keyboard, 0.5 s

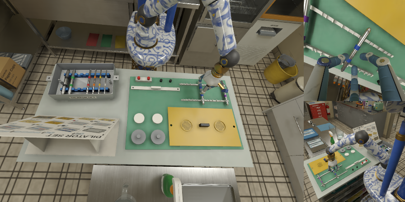R 359 665 399, -1 100 1, -100 -1 -1, 33, tips 0 -24 147, 21 12 147, -21 12 146. Base. Camera 732, 7 91 42, 100 -8 0

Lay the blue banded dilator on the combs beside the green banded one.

> a1 f19 e1 x1
